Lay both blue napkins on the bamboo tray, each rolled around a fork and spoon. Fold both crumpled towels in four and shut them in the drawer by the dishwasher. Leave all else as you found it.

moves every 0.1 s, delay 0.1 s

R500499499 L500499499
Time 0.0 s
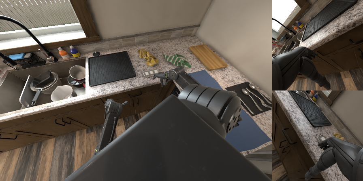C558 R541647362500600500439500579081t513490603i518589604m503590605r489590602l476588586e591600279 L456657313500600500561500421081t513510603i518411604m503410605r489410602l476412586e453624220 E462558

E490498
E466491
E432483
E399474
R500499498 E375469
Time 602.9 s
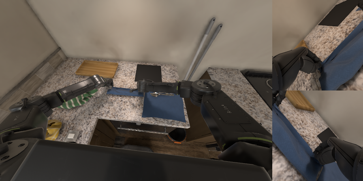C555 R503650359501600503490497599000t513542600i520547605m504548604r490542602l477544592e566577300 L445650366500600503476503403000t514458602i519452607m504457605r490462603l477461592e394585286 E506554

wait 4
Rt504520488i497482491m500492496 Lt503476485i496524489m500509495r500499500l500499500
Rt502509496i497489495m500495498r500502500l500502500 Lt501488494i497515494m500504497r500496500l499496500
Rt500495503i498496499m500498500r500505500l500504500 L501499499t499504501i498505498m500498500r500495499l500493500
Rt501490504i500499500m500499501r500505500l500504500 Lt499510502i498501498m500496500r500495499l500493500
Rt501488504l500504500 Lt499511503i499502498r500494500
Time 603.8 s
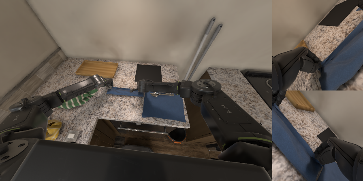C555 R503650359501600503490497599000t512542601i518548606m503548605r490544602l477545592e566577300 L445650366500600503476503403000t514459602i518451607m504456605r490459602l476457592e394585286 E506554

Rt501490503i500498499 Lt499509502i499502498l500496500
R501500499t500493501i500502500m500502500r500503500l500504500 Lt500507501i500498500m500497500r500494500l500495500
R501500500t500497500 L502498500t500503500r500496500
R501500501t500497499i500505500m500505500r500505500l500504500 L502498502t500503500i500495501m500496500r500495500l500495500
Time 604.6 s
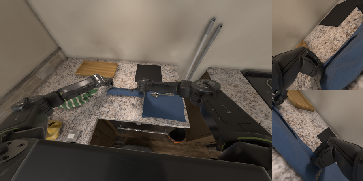C555 R503651360501600503490497599013t513527604i518552605m503552605r490552602l477554592e566577300 L445650368500600503476503403013t512474605i517448606m504448605r490447602l476446592e394585286 E506554

R503500518e489497503 L503500517t500503500i500496500m500497500r500497500l500497500
R503496519t500495500i500504500m500504500r500505500l500504500e489495504 L503496519t500504500i500496500m500496500r500496500l501496500
R503489518t500496500i500504500m500504500r500504500l500504500 L503490518t500504500i500496500m500496500r500496500l501496500
R503482514t500496500i500504500m500504500r500504500l500505500 L502483515t500504500i500497500l500497500
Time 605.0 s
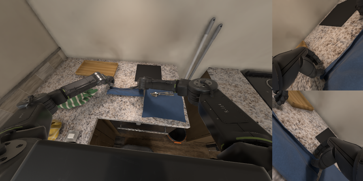C555 R503651365501600503490498599023t513522604i518557605m503557605r490558602l477559592e563576301 L446650373500600502476502403022t512477605i517443605m504443605r490443602l477441592e398586290 E506554

R503477510t500497500i500503500m500503500 L502479509t500504500i500496500m500496500r500496500l500496500
R504476505t500497500i500503500m500503500r500502500 L501478505t500504500
R506478501501501501500 L500480501501500500500t500505500i500495500m500495500r500496500l500495500
R510479497502502501500t500498500r500502500l500501500 L499482498m500497500r500497500
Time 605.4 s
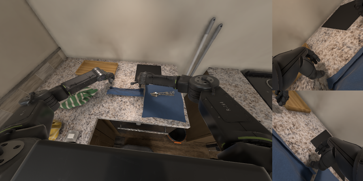C555 R504645369501600503490497599031t512518604i518561605m503561605r490561602l477563592e563572302 L446644377500600503476503403031t512482605i517439605m503439605r490438602l477437592e399584292 E506554

R515480495503503501500 L497484496502501499500t500505500i500495500m500495500r500495500l500495500
R520482493503503500500i500501500m500501500l500502500 L495484493503501499500m500497500l500497500
R524483490504504500500e524489496 L494485491t501505500i500496500m500495500r500495500l500496500
R527484489504505500500 L494487489503500499500i500497500m500497500l500497500
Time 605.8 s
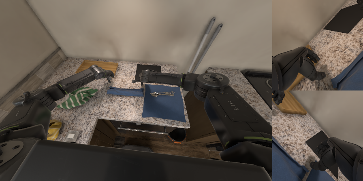C555 R508638369500600506493494600034t512516604i518563605m503563605r490563602l477564592e569569302 L445638377501600505475505403041t512487605i517434605m503434605r489433602l477432592e396581291 E506554

R527486487504505501500 L493489488503500499500t500504500i500496500m500496500r500496500
R525489487503504501500 L494491488503500499500t500504500i500496500m500497500r500497500l500497500
R520491489503503501500 L495493489m500497500l500497500
R514494492 L496496491502500500500
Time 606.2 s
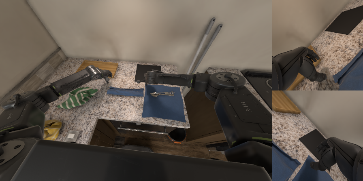C555 R517634365500599510498490599035t512516604i518563605m503563605r490563602l477566592e579567299 L443635374502600508475509404050t513492605i517430605m503430605r489429602l477428592e392580287 E506554

R508497495501502500500 Lr500499500
hold
R501499498
L501499499
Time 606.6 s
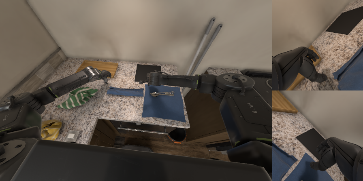C555 R520632364500599512501488599035t512516604i518563605m503563605r490563602l477566592e582566298 L441634372502599510475510404053t513493605i517428605m503428605r489428602l476426592e390579285 E506554

hold
L502498498t500501500i500499500m500499500r500499500l500499500
L508499494499499500500
L515500489499498500500t500502500i500498500m500498500r500498500l500499500e503501503
L526502482498496500500
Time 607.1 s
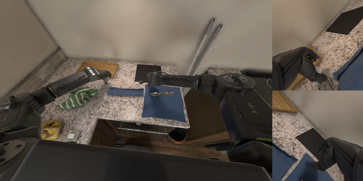C555 R520632364500599512501488599035t512516604i518563605m503563605r490563602l477566592e582566298 L442634371502599510475510404054t513494605i518427605m503427605r489427602l476425592e390579285 E506554

L533503477498494500500t500502500i500498500r500498500l501499500
L538505474497493500500i500499500m500499500
L540507473497494500500
L539510474496494501500
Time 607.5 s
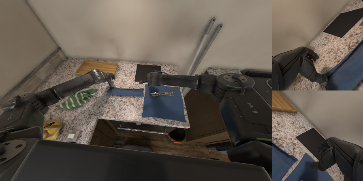C555 R520632364500599512501488599035t512516604i518563605m503563605r490563602l477566592e582566298 L451635365502600507481508402058t513496605i518426605m503426605r489425602l477425592e392582286 E506554

L539513476496495501500
L536516478497496501500
L532516481497497500500
L524514484498497500500
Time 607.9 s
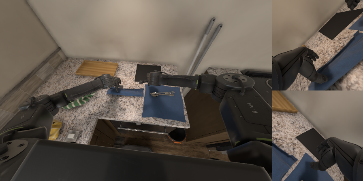C555 R520632364500599512501488599035t512516604i518563605m503563605r490563602l477566592e582566298 L464639357501600503487503401058t513496605i518426605m503425605r489425602l477425592e398588289 E506554

L517511488
L510507493
L505503496
hold
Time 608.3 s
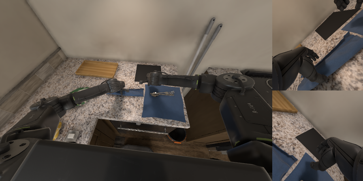C555 R520632364500599512501488599035t512516604i518563605m503563605r490563602l477566592e582566298 L471644353500600502490502401058t513496605i518426605m503425605r489425602l477425592e403592289 E506554

hold
hold
L500501498
L500502496
L499503495e499498501
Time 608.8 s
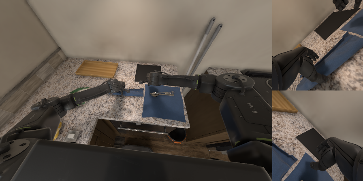C555 R520632364500599512501488599035t512516604i518563605m503563605r490563602l477566592e582566298 L471644353501600501490501401058t513496605i518426605m503425605r489425602l477425592e403593289 E506554

L499504494
L499505495
L499506495
L500506496
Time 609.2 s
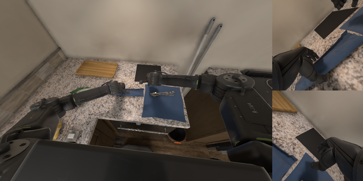C555 R520632364500599512501488599035t512516604i518563605m503563605r490563602l477566592e582566298 L471646351501600502489502401058t513496605i518426605m503425605r489425602l477425592e403592289 E506554

L500506497
L500506498
L500507499
L500507499
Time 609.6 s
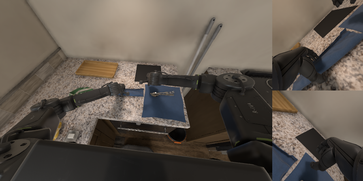C555 R520632364500599512501488599035t512516604i518563605m503563605r490563602l477566592e582566298 L470648350501600501490501401058t513496605i518426605m503425605r489425602l477425592e403593288 E506554

L501507499
L501506501
L501505503
L501503504
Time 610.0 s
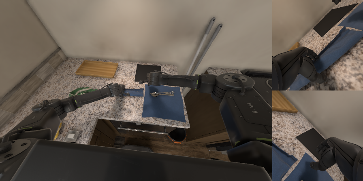C555 R520632364500599512501488599035t512516604i518563605m503563605r490563602l477566592e582566298 L471651351500600501490501401058t513496605i518426605m503425605r489425602l477425592e403594288 E506554

L501502505
L501503504
L501503503
L501504501
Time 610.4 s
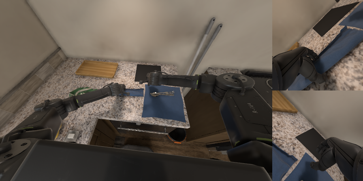C555 R520632364500599512501488599035t512516604i518563605m503563605r490563602l477566592e582566298 L471652353501600501489501401058t513496605i518426605m503425605r489425602l477425592e404595288 E506554

hold
hold
L500500499
hold
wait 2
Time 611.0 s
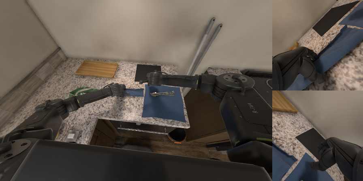C555 R520632364500599512501488599035t512516604i518563605m503563605r490563602l477566592e582566298 L471653353501600501490501401058t513496605i518426605m503425605r489425602l477425592e405595288 E506554

Lt500499500i500501500m500501500r500501500
Lt500497500i500502500r500506500l499504500
Lt500499500m500502500r500502500l499500500
Lt500499500m500501500r500504500l499503500
Lt500497500i500502500m500502500r500504500l500502499
Lt500501500i500499500m500501500r500501500l500499499
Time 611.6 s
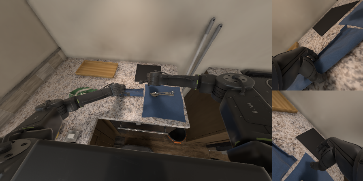C555 R520632364500599512501488599035t512516604i518563605m503563605r490563602l477566592e582566298 L471653353501600501490501401055t513494605i518427605m503427605r489429602l477430593e405595288 E506554

Lt500497500i500502500m500502500r500503500l500500498
Lt500499500i500501500r500498500l499494498
Lt500497500i500502500r500502500l499500498
Lt500500499r500497500l499496499
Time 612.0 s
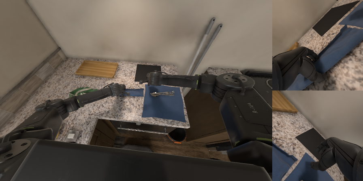C555 R520632364500599512501488599035t512516604i518563605m503563605r490563602l477566592e582566298 L471653353501600501490501401051t513492605i517429605m503429605r489431602l477429592e405595288 E506554

Lt500497500i500502500m500501500r500504500l500504500
Lt500499500m500502500r500499500l500499500
Lt500496500i500502500r500505500l500505500
Lt500495500i500502500m500502500
Li500502500r500504500l500504500
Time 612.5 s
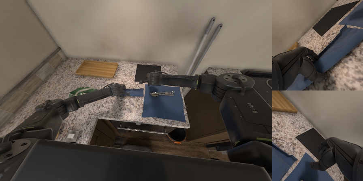C555 R520632364500599512501488599035t512516604i518563605m503563605r490563602l477566592e582566298 L471653353501600501490501401046t513489605i517431605m503431605r489433602l477432592e405595288 E506554

Lt500496500i500503500m500502500r500503500l500503500
Lt500497500i500503500m500502500r500503500
Lt500497500i500503500m500503500r500503500l500503500
L500499499i500503500m500503500r500503500
Lt500497500i500503500m500503500r500503500l500503500
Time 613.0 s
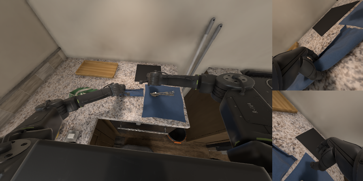C555 R520632364500599512501488599035t512516604i518563605m503563605r490563602l477566592e582566298 L471653353501600501490501401037t513484605i517434605m503434605r489438602l477436592e405595288 E506554

Li500503500m500503500r500503500l500503500
Lt500497500r500503500
Lt500497499i500503499m500503499r500503500l500503500
hold
Lt500498500i500502500m500502500r500502500l500502500
Lt500498500i500501500
Li500501500m500501500
Lt500498500i500502500m500502500r500502500l501502500
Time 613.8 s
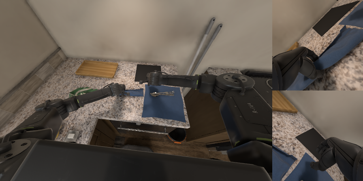C555 R520632364500599512501488599035t512516604i518563605m503563605r490563602l477566592e582566298 L471653353501600501490501401027t513479604i517440605m504439605r489443602l476442592e405595288 E506554

Lt500498500
Li500502500
Lt500498500i500502500m500502500r500502500l500502500
hold
